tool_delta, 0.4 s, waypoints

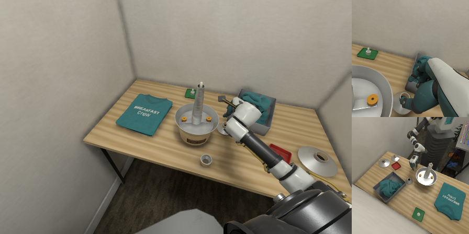R 254 529 552, -20 91 38, 50 -24 83, 23, tips 15 20 125, 15 73 125, 6 43 74, -10 40 66, -21 39 59. Base. Head -23 46. Camera 750, 0 72 70, 100 0 0

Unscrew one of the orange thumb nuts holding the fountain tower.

R549484537525496449499t500500500i500500500m500500500r500500500l501500500 B500500500 E500500
